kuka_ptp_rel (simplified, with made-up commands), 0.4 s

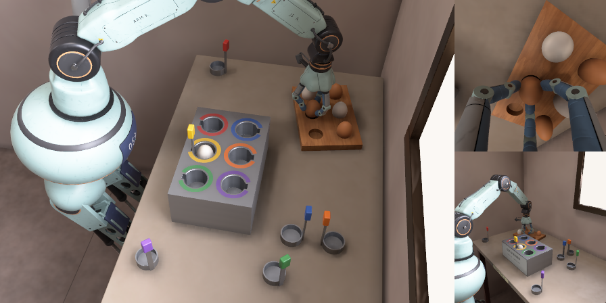R joints -13 48 75 -2 49 8, 575 143 54, 0 0 -100, 99 11 0, 36, tips 0 -26 146, 24 14 146, -21 12 146. Torso joints 279. Base. Camera 446 -960 1088, -7 66 -75, 99 10 -1

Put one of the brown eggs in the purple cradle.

PTP_REL {A1 3.07, A2 -11.74, A3 10.48, A4 0.52, A5 1.02, A6 5.24}
GRIP(20.9)
SET_thumb({thumb_x 0.0, thumb_y 1.4, thumb_z -1.4})
SET_index({index_x -1.8, index_y -1.1, index_z -1.0})
SET_middle({middle_x 1.8, middle_y 0.5, middle_z -0.8})
